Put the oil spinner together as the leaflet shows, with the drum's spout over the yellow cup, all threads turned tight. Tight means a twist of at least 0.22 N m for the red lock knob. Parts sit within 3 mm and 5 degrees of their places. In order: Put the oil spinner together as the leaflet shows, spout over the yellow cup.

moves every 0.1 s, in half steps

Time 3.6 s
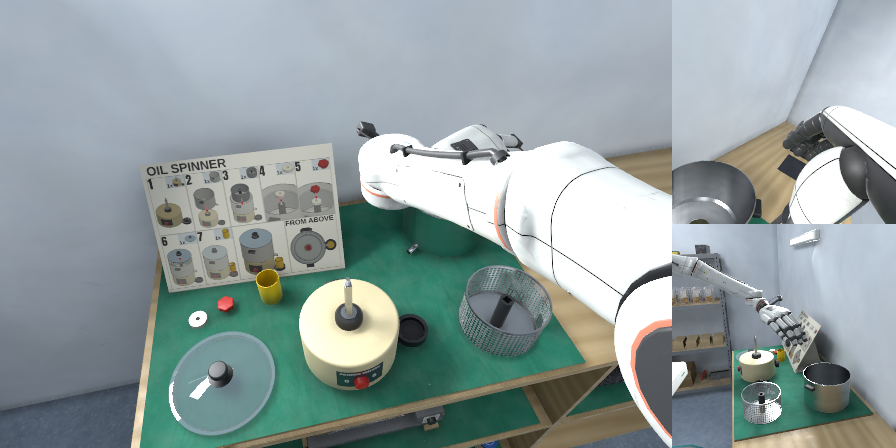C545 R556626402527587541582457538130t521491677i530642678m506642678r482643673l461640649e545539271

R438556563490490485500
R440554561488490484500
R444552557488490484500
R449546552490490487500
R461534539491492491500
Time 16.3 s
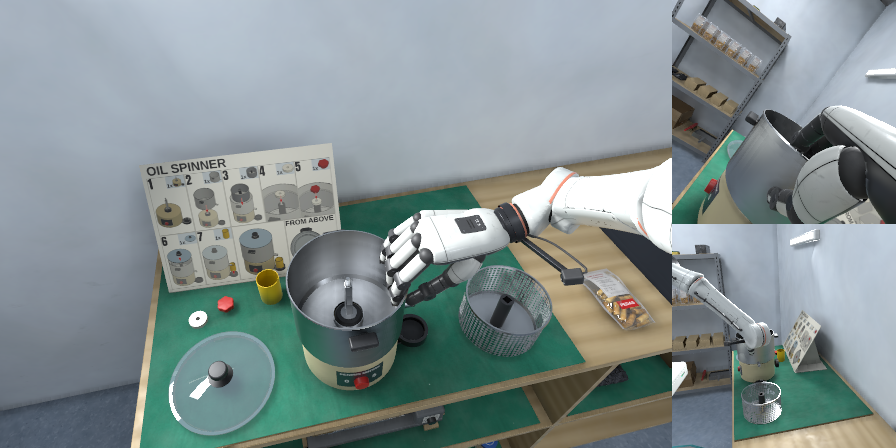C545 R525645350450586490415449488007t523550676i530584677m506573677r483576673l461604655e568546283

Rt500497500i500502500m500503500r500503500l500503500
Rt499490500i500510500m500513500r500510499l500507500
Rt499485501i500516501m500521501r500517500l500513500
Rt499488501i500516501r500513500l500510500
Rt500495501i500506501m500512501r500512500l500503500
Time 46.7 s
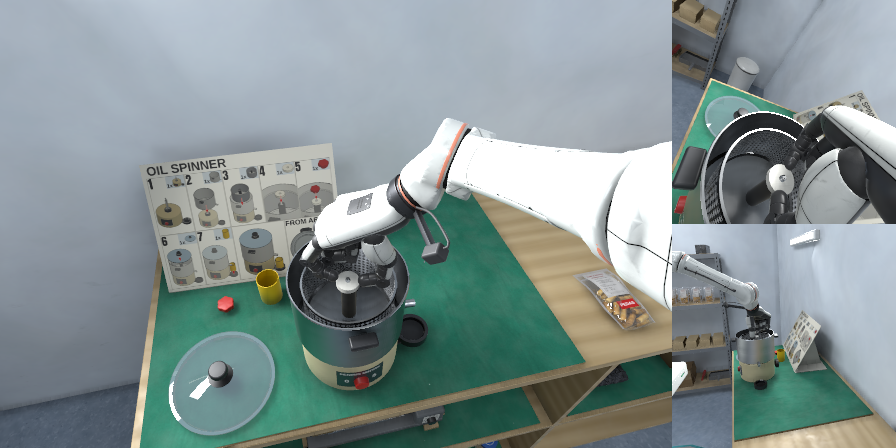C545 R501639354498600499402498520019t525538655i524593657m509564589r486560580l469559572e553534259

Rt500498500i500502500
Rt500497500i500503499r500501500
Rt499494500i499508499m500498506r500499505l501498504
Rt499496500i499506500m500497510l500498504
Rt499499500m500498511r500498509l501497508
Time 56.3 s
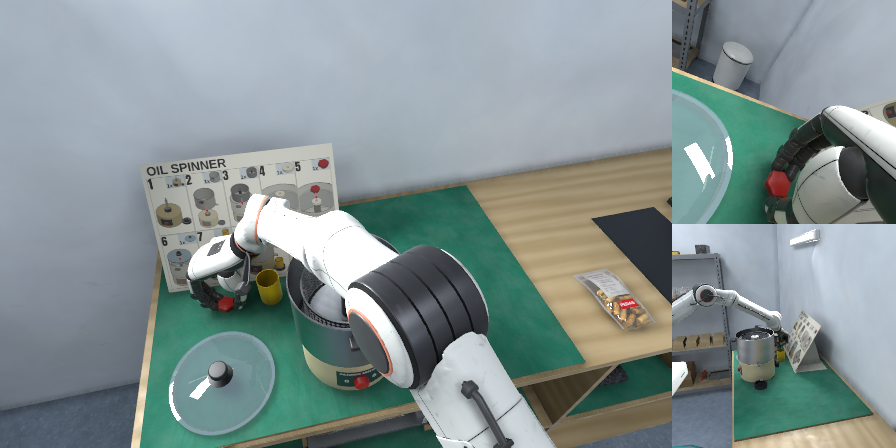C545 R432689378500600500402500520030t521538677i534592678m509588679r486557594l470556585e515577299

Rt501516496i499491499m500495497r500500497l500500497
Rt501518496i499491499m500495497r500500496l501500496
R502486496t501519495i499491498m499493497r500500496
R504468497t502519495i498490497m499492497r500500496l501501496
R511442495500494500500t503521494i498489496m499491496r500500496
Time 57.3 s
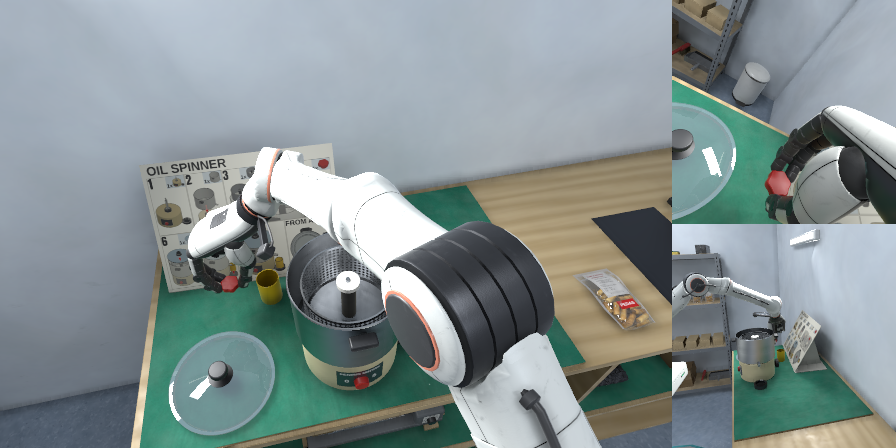C545 R441663374499600501400499499026t520541676i534590678m509587678r486558582l470558575e523563293

R553402479498468498500r499502498
R553404479496468498500
R557406481496468498500r500502498l500501499
R559408479496470498500
R563410478496470498500
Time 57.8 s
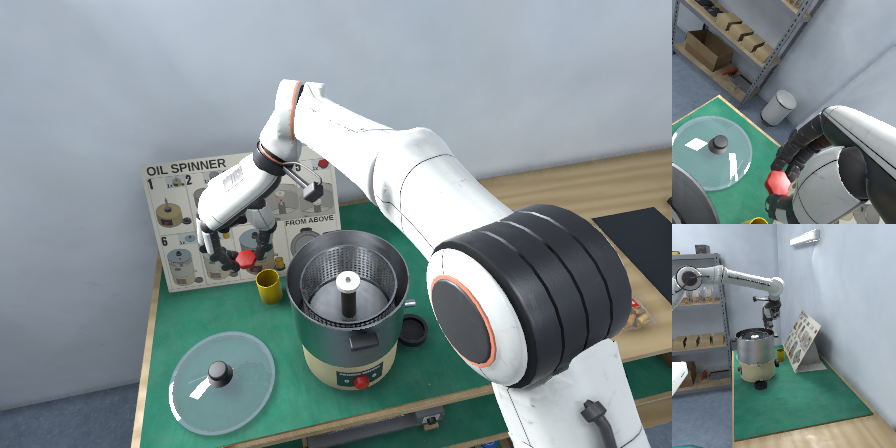C545 R456637369499600502405499469025t521541676i534589678m509587677r486560579l469560572e531556290

R567412478496470498500
R575422477495468495500
R586434473495468495500
R593454467497468496500
R600472462497468496500
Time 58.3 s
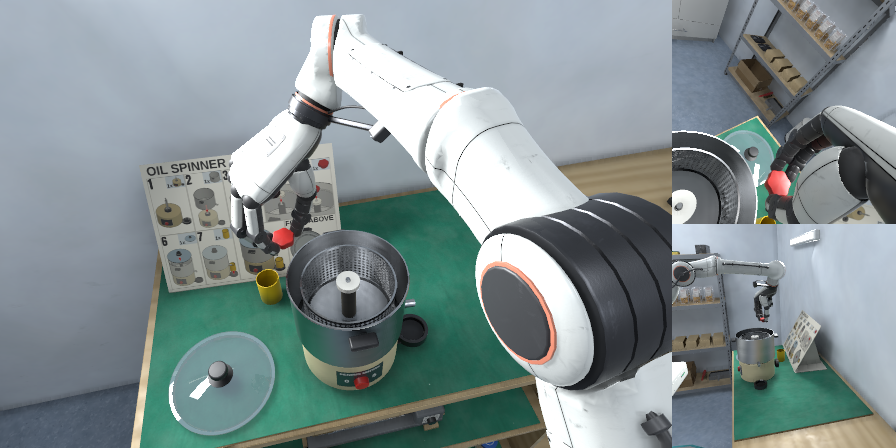C545 R477618362499600502418500443025t521541676i534589678m509587677r486561579l469560572e538551286

R600486462497470496500
R593494464495472495500
R579498468495478495500
R557500477497484496500
R536498484496490498500
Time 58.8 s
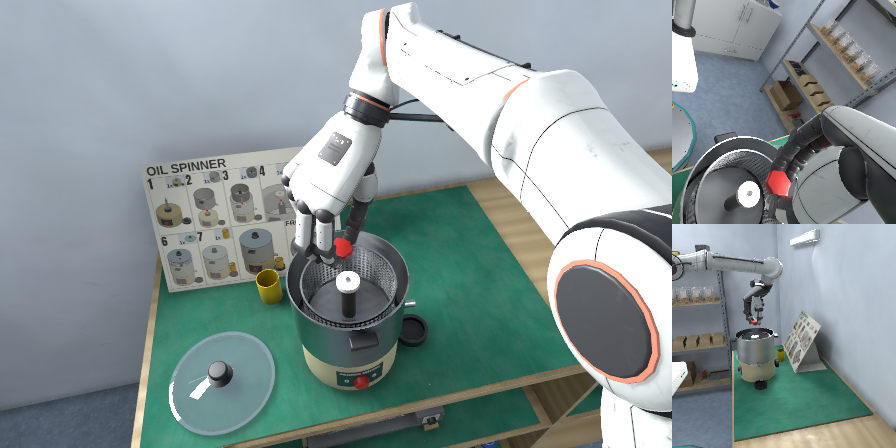C545 R499616353499600502433500425025t521541676i534589678m509587677r486561579l469560572e545545280

R517500492
R506500497497498496500
Ri497485495m499490496
hold
R500508498498500498500
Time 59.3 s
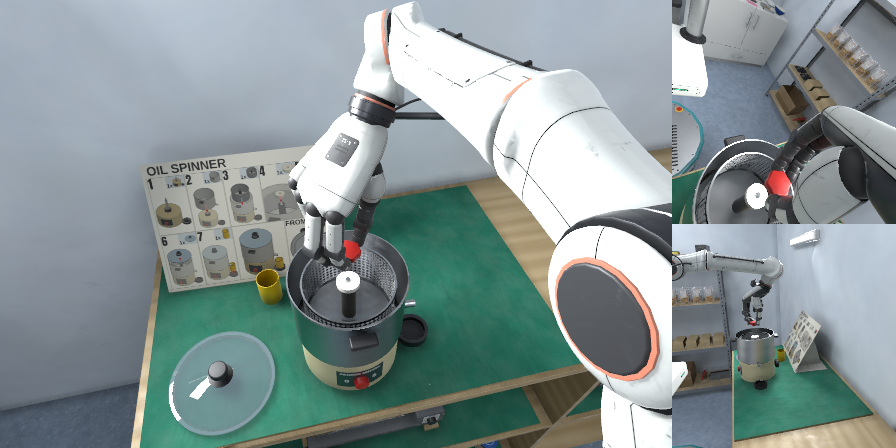C545 R501616352500600500435500424025t520541676i533589678m508587677r486561579l469560572e545545281

R498522500496500498500
R498536500494500497500
R498544498493500495500
R498542498
R500532498
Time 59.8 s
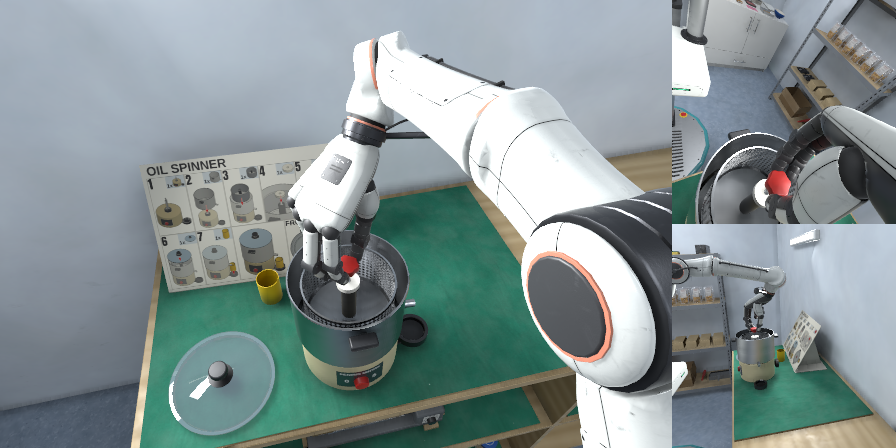C545 R500626352504600495435498424025t520541676i533589678m508587677r486561579l469560572e543548285

R502522498
R502514498
R502508498
hold
hold
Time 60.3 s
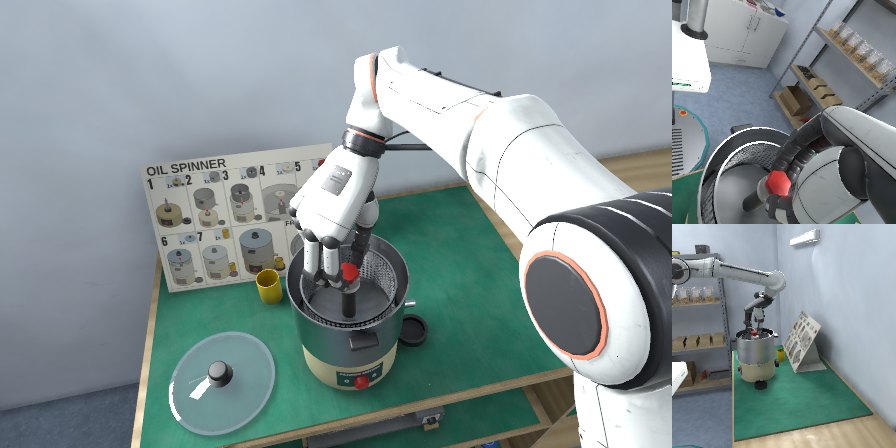C545 R500630352504600495435499424025t521541676i533589678m508587677r486561579l469560572e543549286

R502502498500522500500i498484495
R502502498502546498500
R502502498502570496500
R502502496504584497500
R502502496506592497500
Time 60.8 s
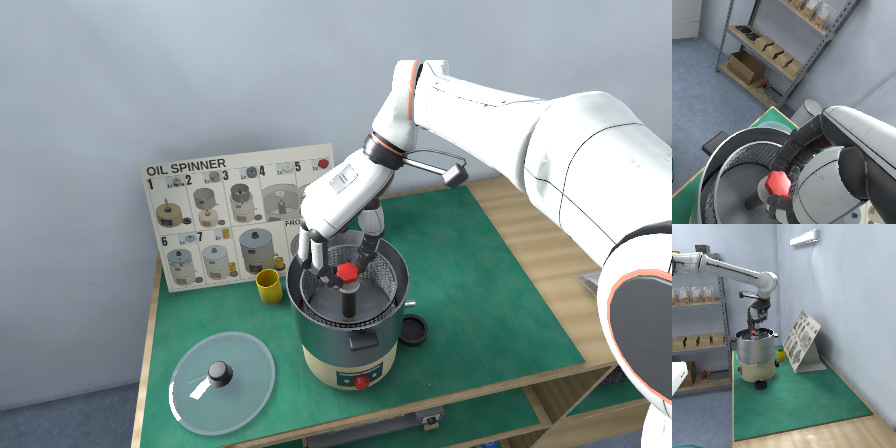C545 R500630353505600494404503471025t520541677i534588678m508587677r486561579l469560572e548541275

R501502496506594497500
R501502496506588499500t506527492i497485495m500492498
R501502496508580499500
R501502496506574497500
R501502496506566497500
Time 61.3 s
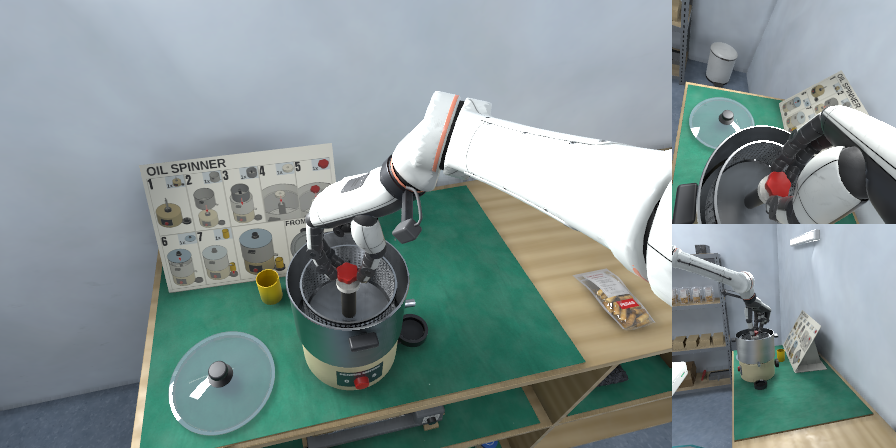C545 R500630353503600494412506547025t519540677i534587678m509586677r486561579l469560572e553532252

R499502496504556497500
R499502494504550497500
R499502496502548496500
R499502496502548496500t508529491
R499502496503546494500
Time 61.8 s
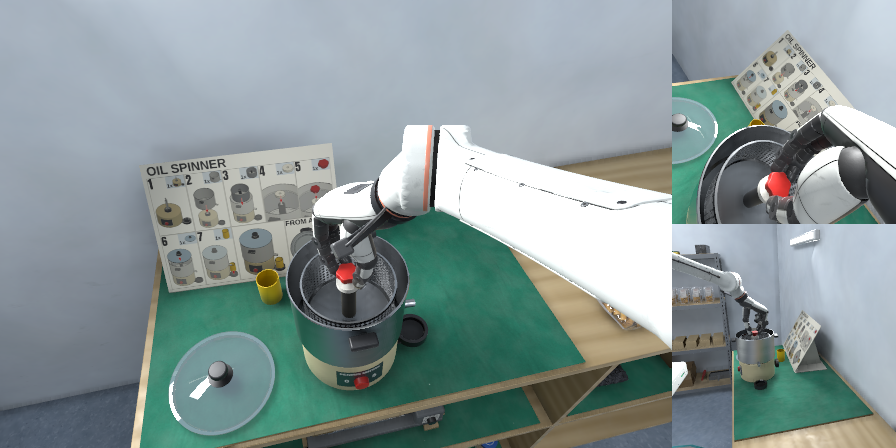C545 R501630353502600495443506582025t519540677i533587678m509586678r486561579l469560572e555530240

R499502496503542494500
R499502496501542496500
R497502496501542496500
R497504496501544496500
R497504496501546496500
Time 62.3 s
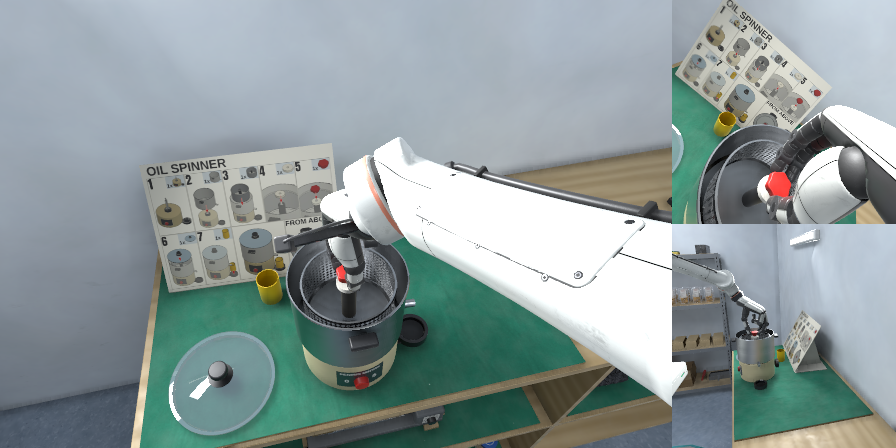C545 R501630353502600495481505598025t519540677i533587678m509586678r486561579l469560572e556530237

R497502496501548496500
R496502498501548496500
R496502498501556494500t510529491
R496502498501570494500
R494504499501580494500
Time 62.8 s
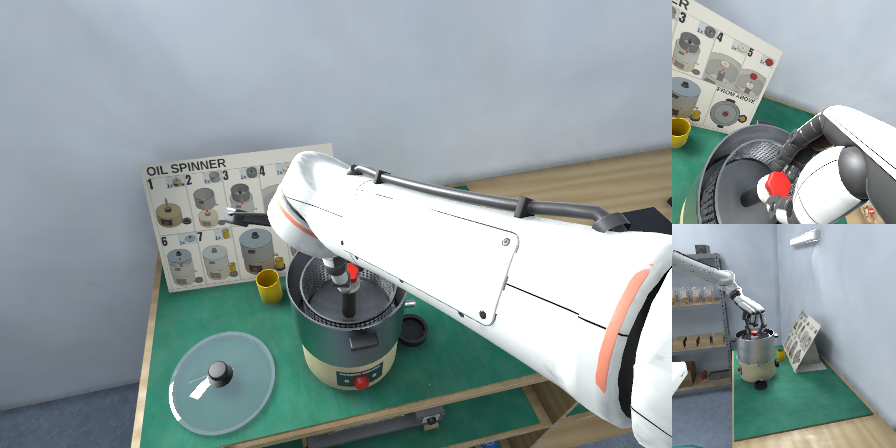C545 R501630352502600496536503593025t519540677i534588678m509587678r486561579l469560572e551530242

R494504499501588494500
R494502499501594494500t504528491i498488496m500489494
R494504501499596494500
R496504501499598494500
R496502501501600496500t508526492
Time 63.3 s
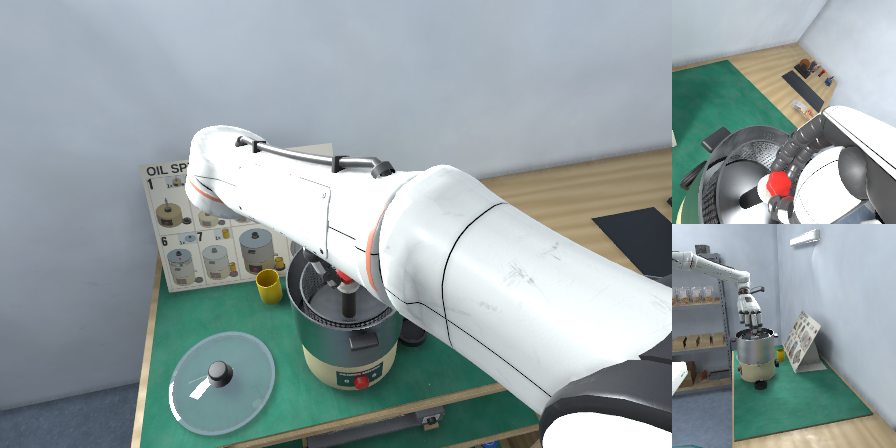C545 R501630352503600496596498528025t517542676i534589678m509589678r486561579l469560572e534537261

R498502502501600496500
R498502502499598496500
R498500502499598496500
R500500502501596496500
R500500502502588498500i497484495m499486494
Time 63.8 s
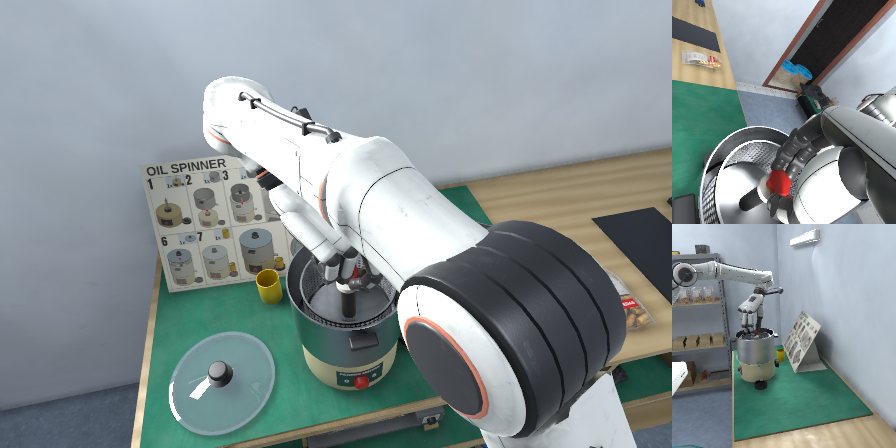C545 R500630352504600496580494441025t519543676i534590678m509589678r486561579l469560572e524553282

R502500500502560500500
R502500500500524502500
hold
hold
R504500499503512504500
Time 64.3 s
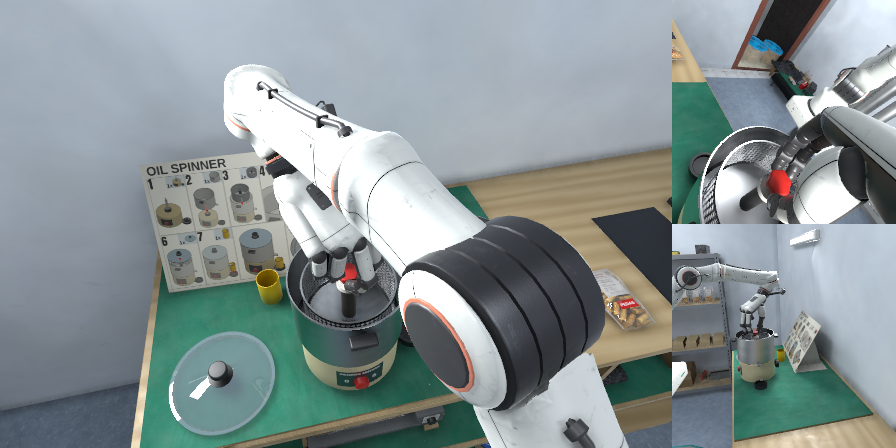C545 R500630352503600496568495426025t519543676i534590678m509589678r486561579l469560572e525557287

R506498497509530507500
R506498499507556507500
R504496501503576504500
R504494502500572502500
R504494501500554502500
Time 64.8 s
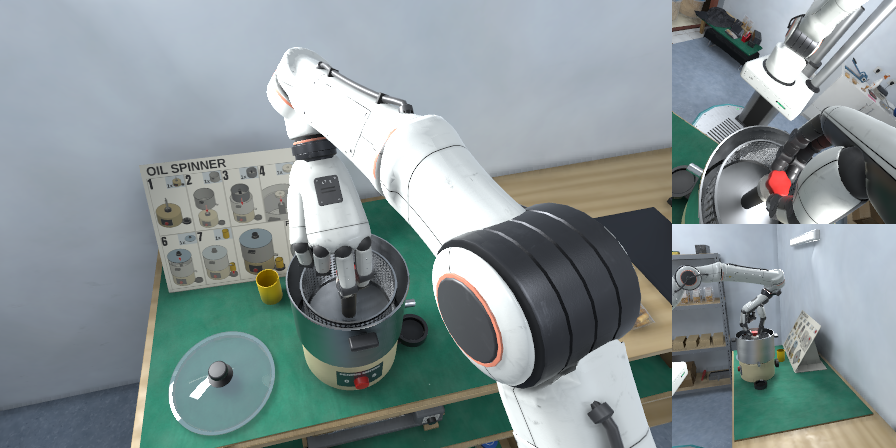C545 R500630352501600499519499402025t520542676i534590678m509588677r486561579l469560572e531556290

R504492501502530502500
hold
R504494501502502502500
hold
Rt504519495i498488497m500491497
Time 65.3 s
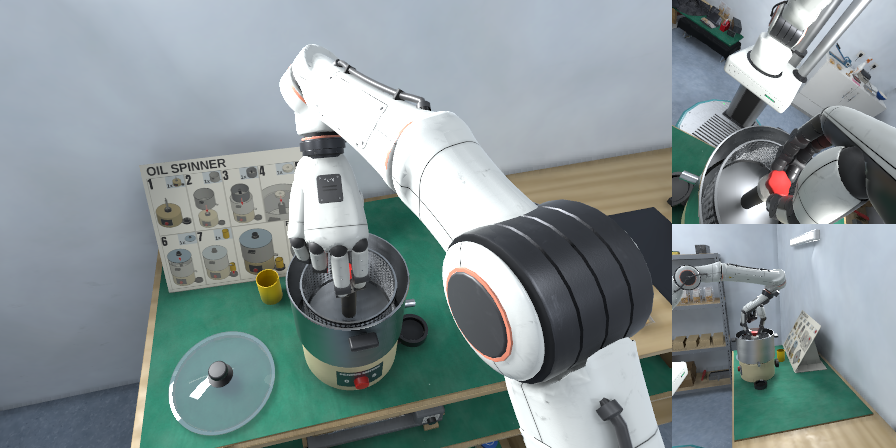C545 R500630352500600499510499401025t520542676i534590678m509588677r486561579l469560572e533556290

R504494499502500502500t501506499i499496499m500497499
Rt500499500i500501500m500501500
R504494501t500499500
Rt500499500i500502500m500502500
Rt500498500i500502500m500502500
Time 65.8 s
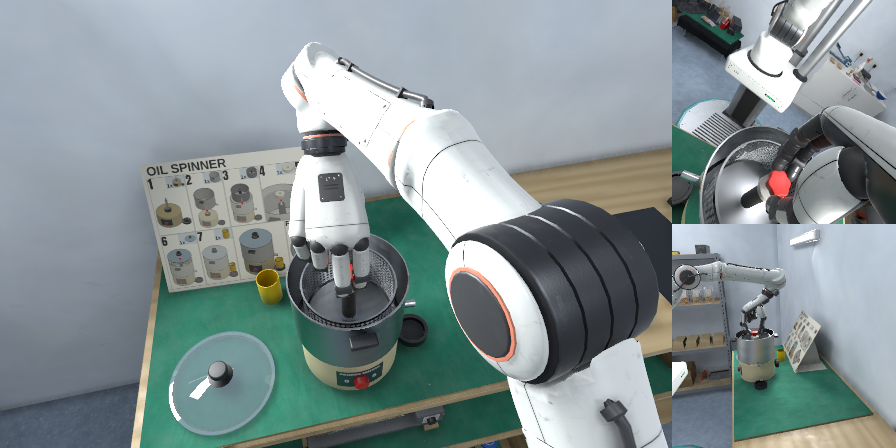C545 R500629352500600500510500400031t519540676i534593678m509591678r486561579l469560572e533555290

Rt501496499i500504499m500505499r500499502l500499502
Rt501497500i500504500m500506499r500496504l500500504
Rt501498500i500502500r500498508l500498505
Rm500501500r500499506l501497508
R501498496500496500500t501500500r500500504
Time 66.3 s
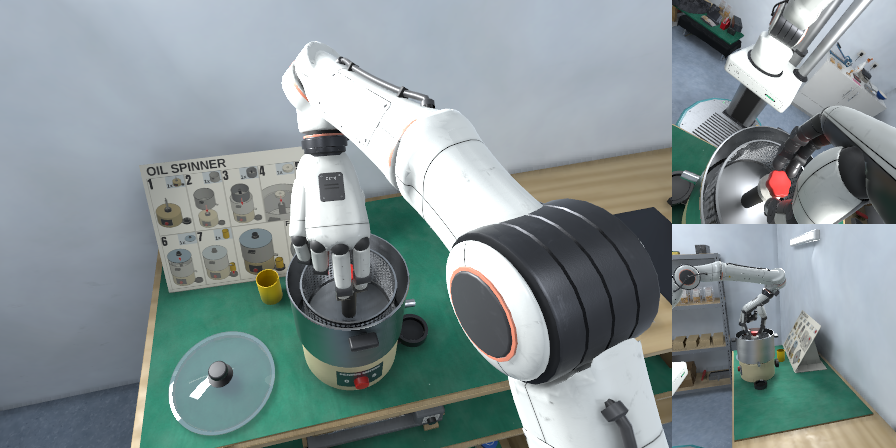C545 R501629352499600500510500401039t520536676i534596678m509597677r486558587l469556580e533555290

R502498496500478500500r500500503l501500502
R502498498500458500500r500500503l501500502
R502500498500434500500r500500503
R502502498500414498500r500500503
R502500496502404498500r500500503l500499502
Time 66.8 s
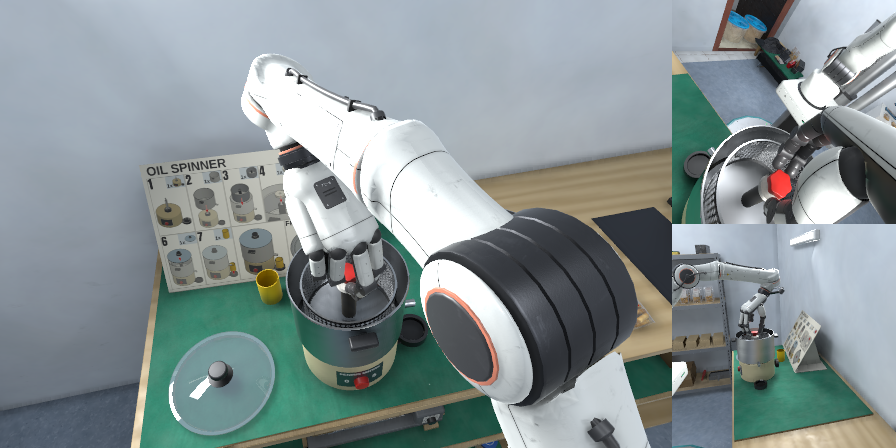C545 R500630352499600499563500422039t521536676i534596678m509596677r486557592l470556583e528554287

R502498496502400498500
R502496496502400496500
R502496498502400496500
R502496498502400498500l501500500
R502496498502402498500
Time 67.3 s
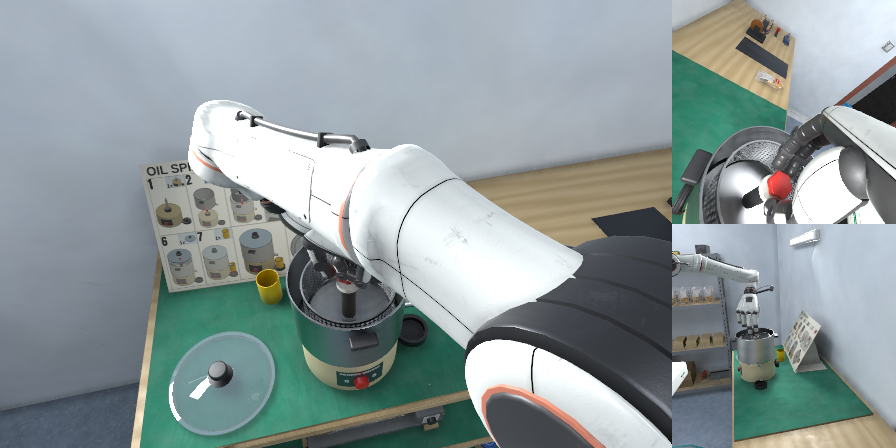C545 R501630352499600498600501507039t521536676i534596678m509596677r486557594l470555585e530542269

R502496498502400498500
R502496498502402500500
R500496498504400501500
R501496496504400501500
R502496496502400502500
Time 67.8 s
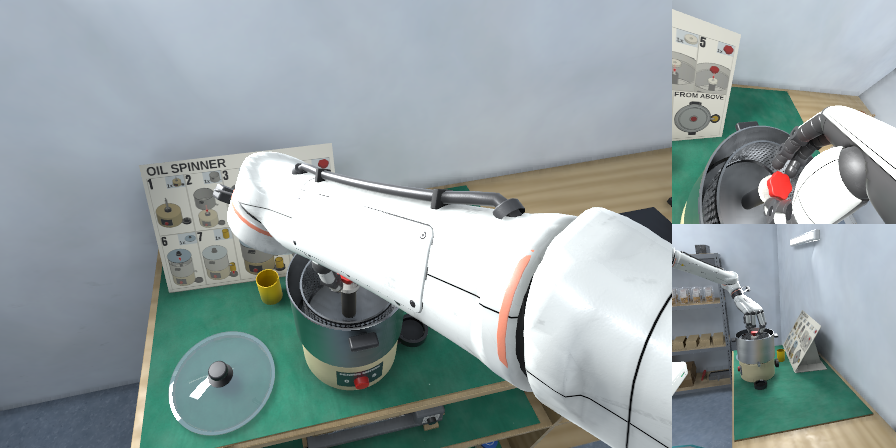C545 R500630352502600498551501586039t521536676i534596678m509596677r486557594l470555585e546532247

R502496496502404502500
R502496498504422502500
R502496498503440504500
R502496498501450504500
R504496499502452502500
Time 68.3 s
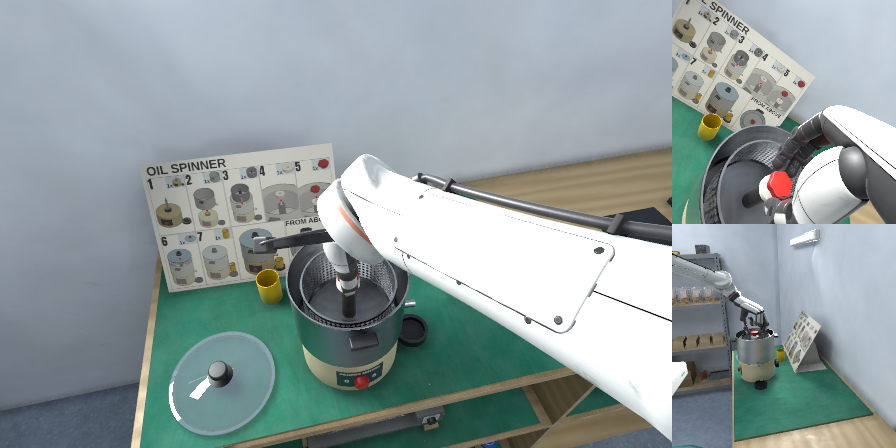C545 R500630352502600498489502599039t521536676i534596678m509596677r486557594l470555585e556530236

R504498501502456502500
R504498501501462504500
R502498500501462504500
R502496500502462502500
R502498500500464502500
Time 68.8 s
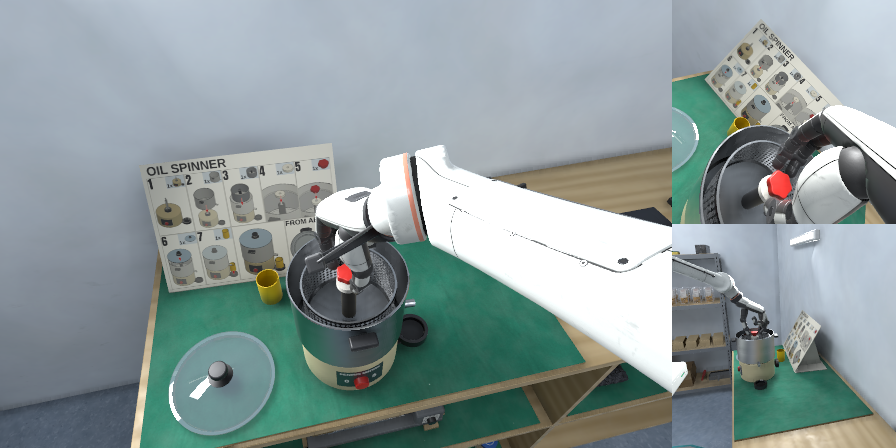C545 R500630352502600500452501588039t521536676i534596678m509596677r486557594l470555585e557529235

R502498500500462502500
R502498500500460502500
R504498501500458502500
R502498500500458502500
R502498500499458504500
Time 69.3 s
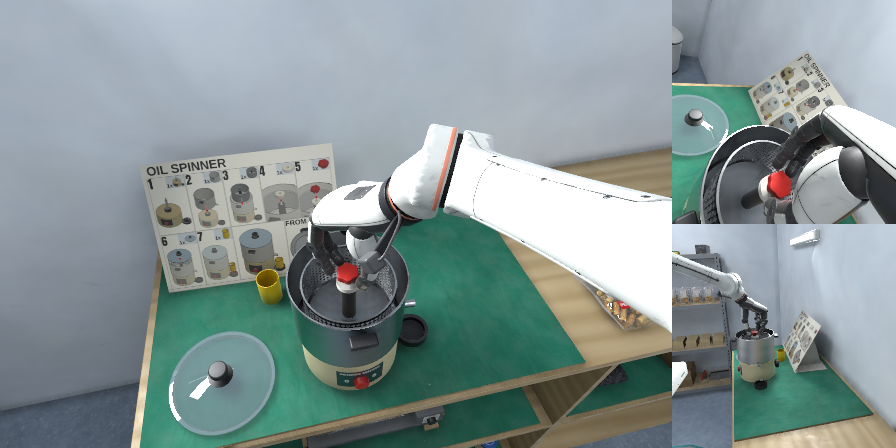C545 R501630352502600501422501563039t521536676i534596678m509596677r486557594l470555585e556530240

R502498500499450504500
R502498500498440502500
R502498500498436500500
R504500501498426500500
R502500500498416502500
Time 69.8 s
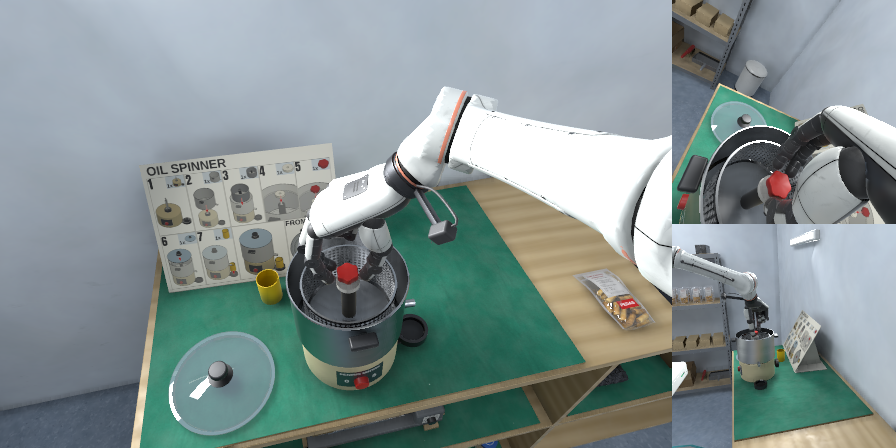C545 R501630352501600502400501505039t521536676i534596678m509596677r486557594l470555585e553533255

R502500500498410502500
R504500501496404499500
R502500500496414498500
R500502500496436498500
R500500498496462498500
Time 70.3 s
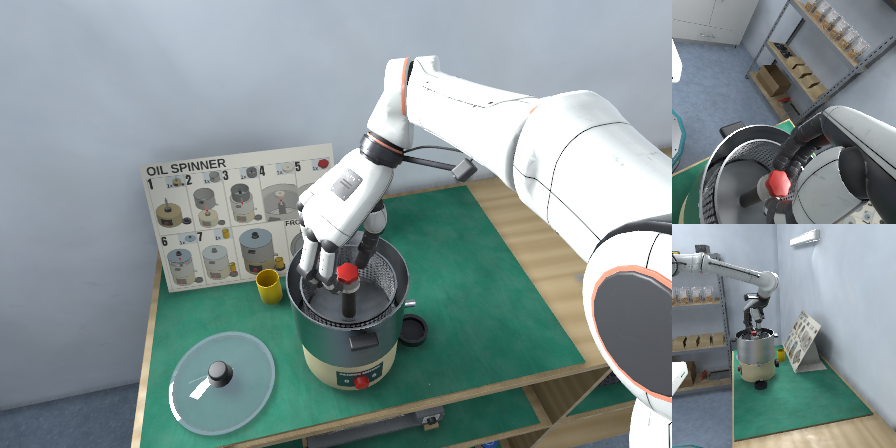C545 R500630352499600502424501435039t521536676i534596678m509596677r486557594l470555585e547542277

R502500498496484498500
hold
hold
hold
Rt500504500i500495500m500496500
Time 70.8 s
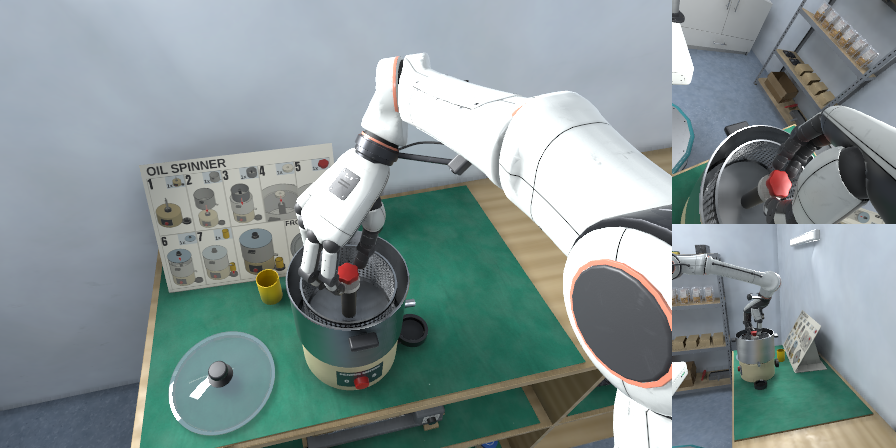C545 R501630352500600501426500433038t521537676i534596678m509596677r486557594l470555585e546544280

hold
Ri500495500m500496500
Rt500503500i500495500m500496500
Rt500498501i500499500m500496501
Rt500498500m500496500
Rt500502500i499497500m501500500
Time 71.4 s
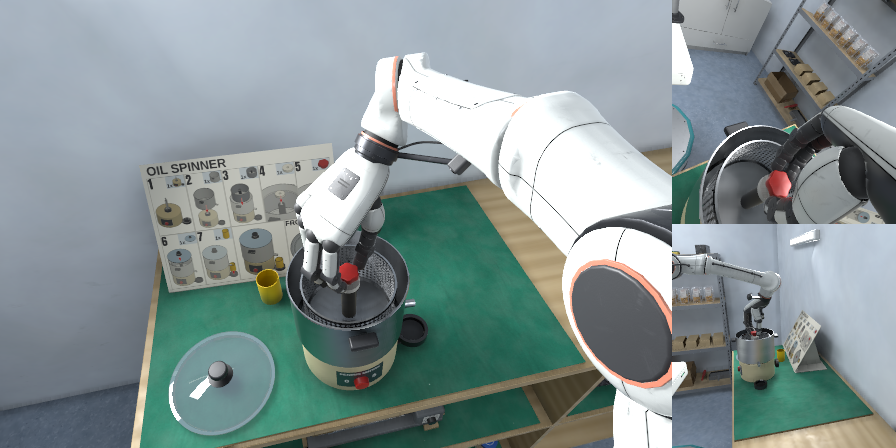C545 R500630352500600500426500433030t521539677i534591679m509590678r486557594l470555585e546544280

Rt501513497i499492498m500496498r500500498l500501498
Rt502521495i498488497m500492497r500500496l501500496
Rm499492497r500500496l501501496
R502498498500514500500t502519495i498488497m500491497r500500496l501501496
R502498498500534500500i498487496r500500496l501501496
R502498498502560502500t502520494m500491496r500500496
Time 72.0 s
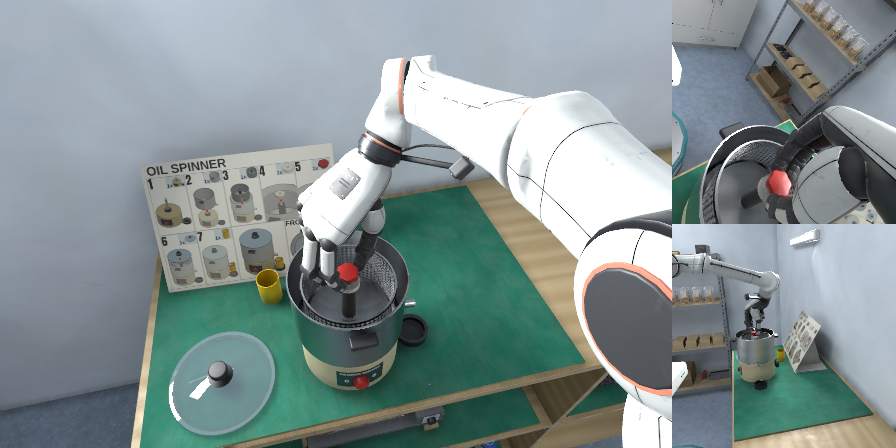C545 R500630352501600500418500442026t521541676i534589679m509589678r486557587l470557579e547542277

R502498498502584502500t503523493i498486496m499490496r499501496l500501497
R502498498502594502500t503526492i498485495m499489495r499501496l500500497
R502498498502592502500t504527492m499488495r500501496l500501497
R502498496504588501500i497485495r500501497l500501497
R501498496504580501500r500502498
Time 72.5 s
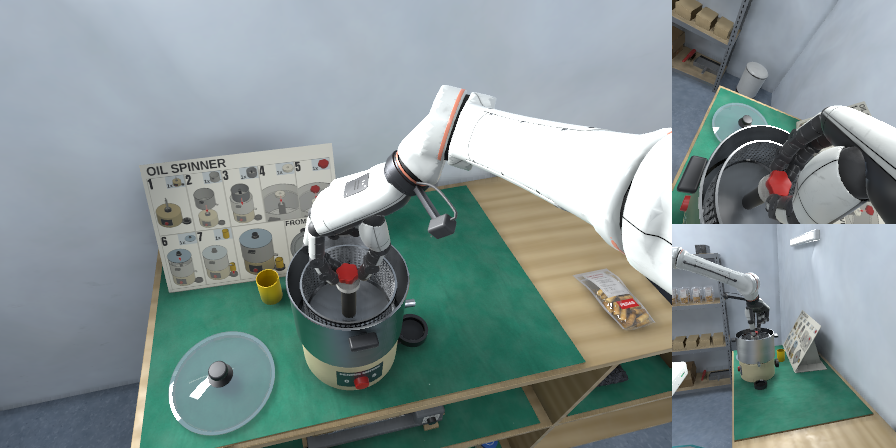C545 R501630352501600498402501521025t520541676i535589678m509588677r486558581l470558574e553532255

R501498496504572501500r499502498l500501498
R500498498504562501500
R500498498504550501500
R500498498504542501500
R500498498502542498500
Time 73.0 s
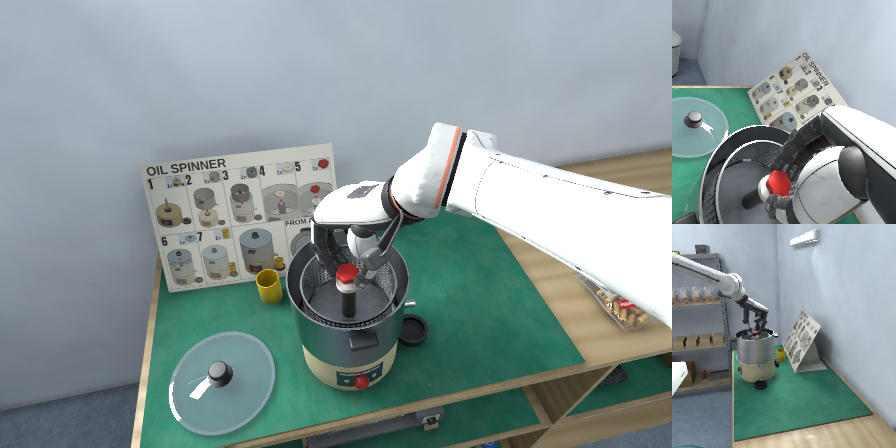C545 R501630352500600499429501570025t520541676i534589678m508588677r486560580l469559572e556530240

R500498498502542498500
R500498498502540500500
R500498498502538500500
R500498498502536498500
R500498498502536498500
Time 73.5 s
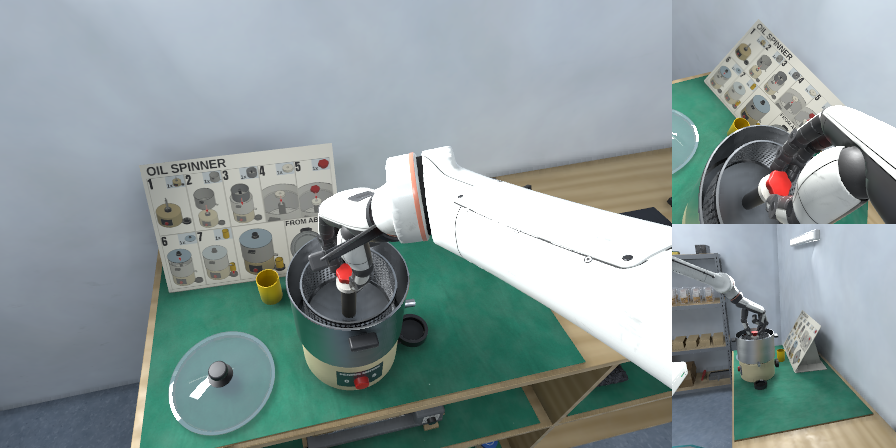C545 R501630352500600499460501592025t520541676i534589678m508588677r486560580l469559572e557529235

R500498498500538498500
R500498498500540498500
R500500500500544498500
R500498500500546498500
R500498500502548498500t506528491m500490496r500502499
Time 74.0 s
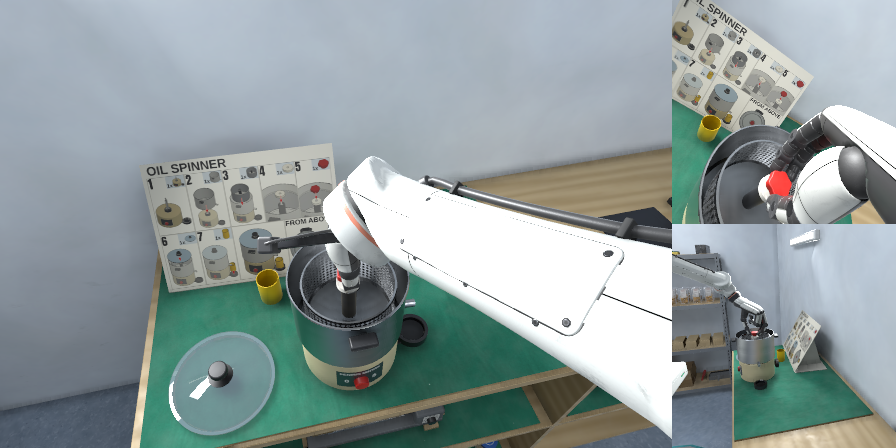C545 R501630352500600499499501600025t520541676i534589678m508588677r486560580l469559572e556530236

R500498500502556498500
R500498500500576500500
R500498502498594500500
R500498502498600498500
R500498502498600498500
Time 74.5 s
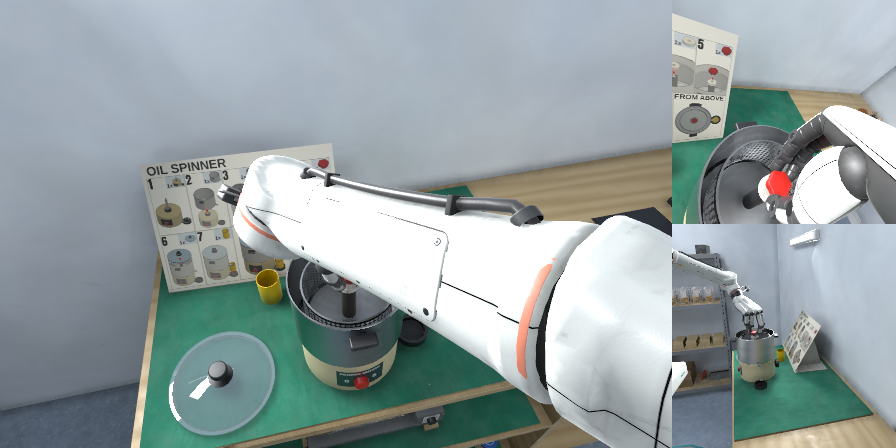C545 R501630352499600500568501574025t520541676i534589678m509588677r486561579l469559572e545532248

R500498502498598498500
R500498502496600498500
R500500502496602499500
R500500502498602500500
R502498502498600500500
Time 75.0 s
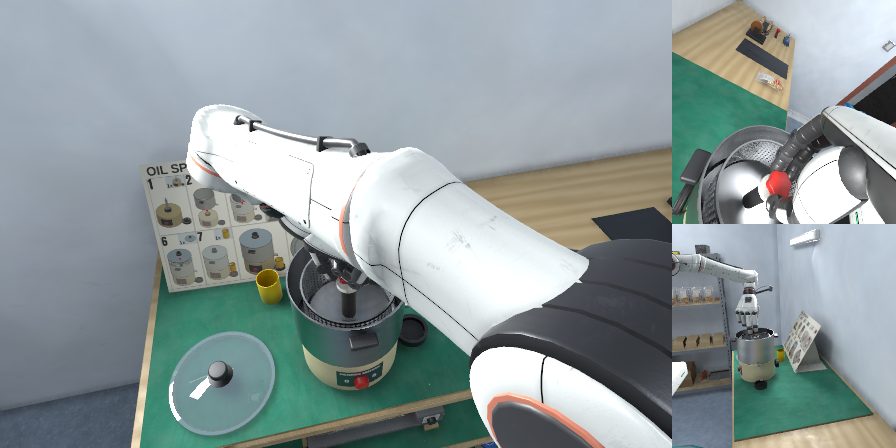C545 R501630352500600501599500487025t520542676i534589678m509588677r486561579l469559572e529543270

R502500502498600502500
R502500502498600502500
R502500500498598502500
R502500500499596504500t507527492i497484495
R502500500499590504500
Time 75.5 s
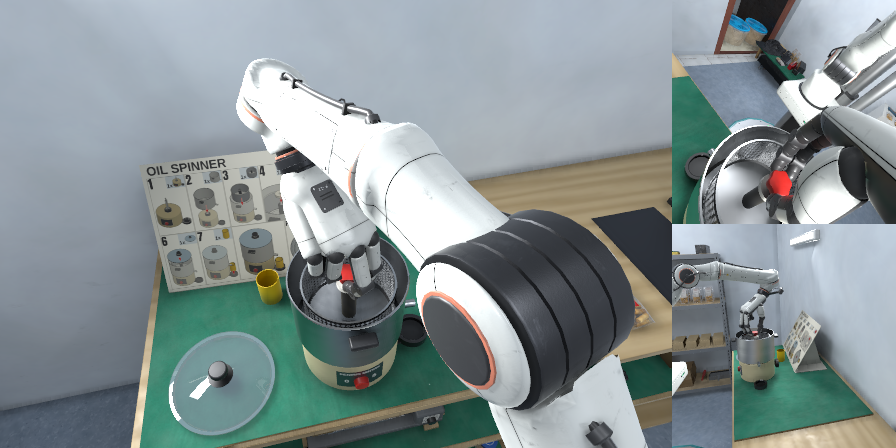C545 R500630352501600501548500412025t520542676i534589678m509589677r486561579l469559572e528555287

R504498501498574504500
R504498501499550504500
R502498500500524502500
R502498498500508502500
hold
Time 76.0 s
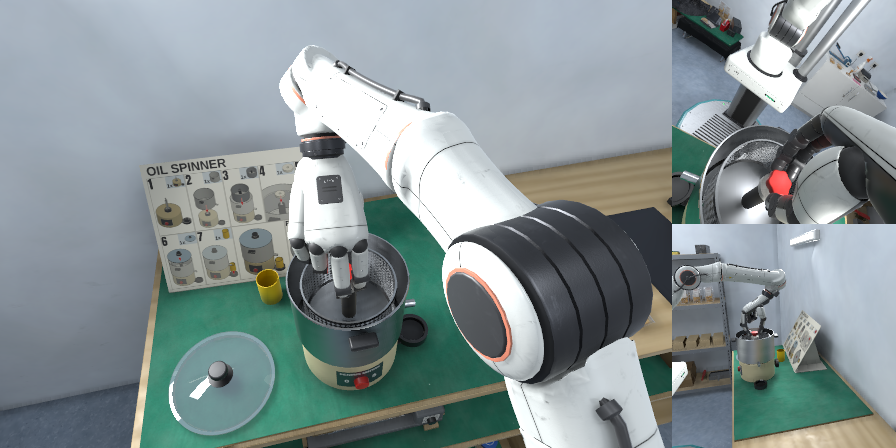C545 R500630352501600500510500400025t521542676i534590679m509589677r486561579l469559572e533556290

hold
Rt504518495i498489496m500493497
Rt501504499i500497499m500498499
Rt500499500i500501500m500501500
Rt500499500i500501500m500501500
Rt500498500i499502500m500502500
Rt500498500i500502500m500502500
Rt500495500i500506500m500506500r500499502l500499502
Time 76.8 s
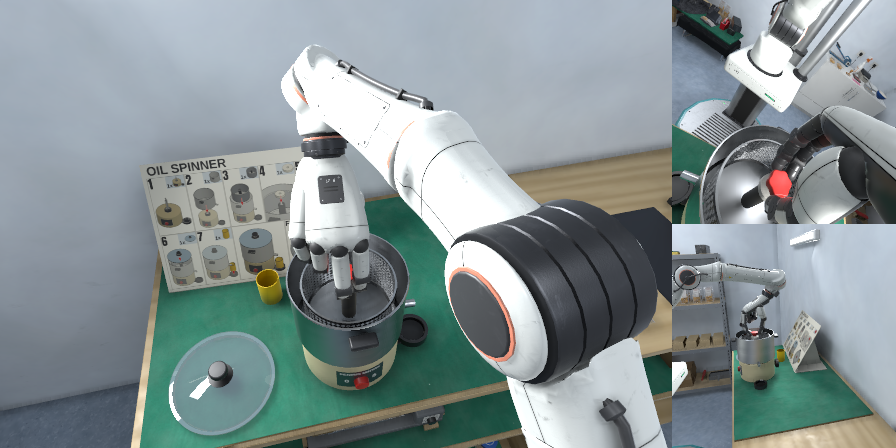C545 R500630352500600500510500400032t521539676i534593679m509592678r486561579l469559572e533555290

Rt500497500m500506500r500495505l501497507
R502498498i499502499m500504500r500499507l501498505
Rm500501500r500499505l501497505
R502498498500492500500t501500500i500499500r500502506l501499506
R502498498500472500500
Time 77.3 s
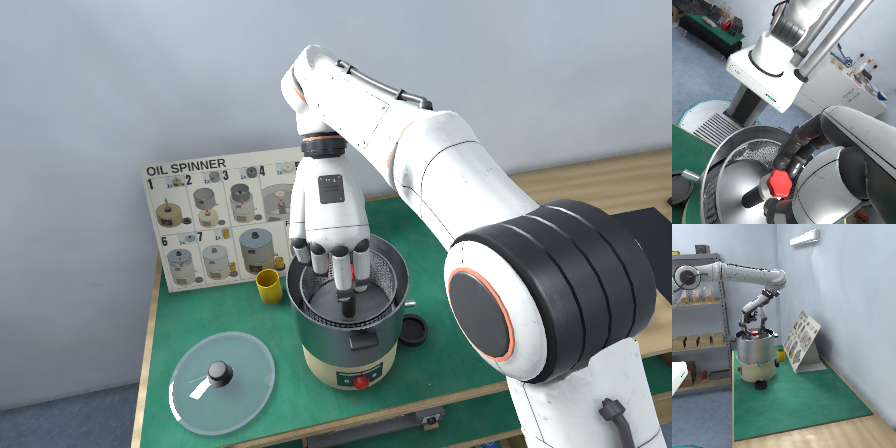C545 R501630352500600500512500401039t521536676i534597678m509597678r486559588l470555580e533556290

R502498498502450500500r500500503l500501504
R502500496502426500500r500499502l500500502
R501500496500408498500
R501498496500400498500r500499502
R502496496500396498500
